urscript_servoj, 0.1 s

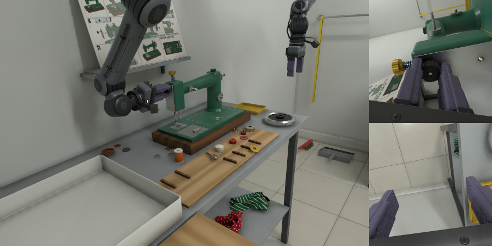R joints 61 84 -124 129 -35 -36 116, 158 -364 181, 0 0 -100, 0 100 0, 94. L joints 40 45 -87 46 -55 88 54, 385 276 214, 1 -100 0, 39 0 -92, 25. Torso joints 617. Base. Camera -324 904 449, 66 -66 -36, -73 -68 -7
servoj([1.0697, 1.4730, -2.1595, 2.2563, -0.6172, -0.6357, 2.0308]) # right
rq_move(0) # right
servoj([0.6993, 0.7789, -1.5131, 0.8014, -0.9649, 1.5287, 0.9461]) # left
rq_move(187) # left
set_torso([0.617])
set_base([0.000, 0.000, 0.0000])

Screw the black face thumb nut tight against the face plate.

servoj([1.0705, 1.4756, -2.1591, 2.2572, -0.6187, -0.6352, 2.0299]) # right
servoj([0.6611, 0.8281, -1.4763, 0.8883, -0.7731, 1.4878, 0.6845]) # left
rq_move(202) # left
set_base([0.000, 0.000, -0.0002])
